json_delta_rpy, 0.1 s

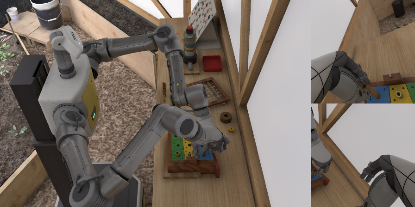R 613 -385 342, 0 1 -100, 94 34 0, 66, tips 12 10 134, 25 92 135, 7 92 135, -11 43 71. L 622 -206 148, -1 3 -100, -43 90 3, 9, tips 16 -37 134, 25 -62 136, 7 -62 136, -11 -45 63. Base. Camera 517 -1118 1268, -7 73 -69, 100 3 -7

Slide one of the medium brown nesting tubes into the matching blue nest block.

{"right": {"position": {"x": -0.2, "y": 0.4, "z": 0.2}}, "left": {"position": {"x": -1.4, "y": 2.4, "z": -6.2}, "rotation": {"roll": -1.5, "pitch": -0.6, "yaw": 0.0}, "grip": 0.00}}
